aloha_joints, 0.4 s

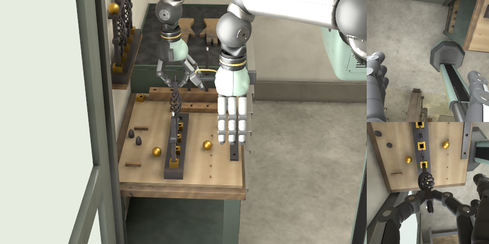R joints 110 13 -116 85 -71 24 -17, 558 -60 1157, -6 0 -100, -100 3 6, 5, tips 0 -11 144, 23 77 145, 0 11 146, -23 80 145. L joints 154 58 -142 127 -78 28 -123, 409 339 1268, 0 0 -100, 0 -100 0, 126, tips 0 76 145, 23 -74 147, 0 -74 147, -23 -74 147. Torso joints 923. Base. Camera 479 1578 2025, 3 -85 -52, -100 -3 -1
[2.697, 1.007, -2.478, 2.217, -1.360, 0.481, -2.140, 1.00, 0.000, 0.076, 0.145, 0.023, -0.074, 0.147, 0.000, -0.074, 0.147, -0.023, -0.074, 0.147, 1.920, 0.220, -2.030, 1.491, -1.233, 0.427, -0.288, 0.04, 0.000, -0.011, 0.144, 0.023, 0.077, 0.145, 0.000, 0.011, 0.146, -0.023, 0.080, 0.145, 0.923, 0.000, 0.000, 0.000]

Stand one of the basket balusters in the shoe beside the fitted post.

[2.697, 1.008, -2.478, 2.218, -1.361, 0.480, -2.139, 1.00, 0.000, 0.076, 0.145, 0.023, -0.074, 0.147, 0.000, -0.074, 0.147, -0.023, -0.074, 0.147, 1.859, 0.216, -2.048, 1.480, -1.196, 0.375, -0.286, 0.00, 0.000, 0.013, 0.131, 0.023, 0.078, 0.145, 0.000, -0.025, 0.123, -0.023, 0.080, 0.145, 0.923, 0.000, 0.000, 0.000]
